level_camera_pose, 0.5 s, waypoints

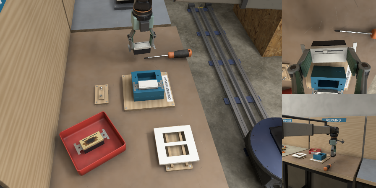R 1 599 742, -2 100 0, 98 2 20, 66. Base. Camera 700, 0 77 63, 100 0 0
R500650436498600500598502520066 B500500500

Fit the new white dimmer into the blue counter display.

R504646405500600500599500511057
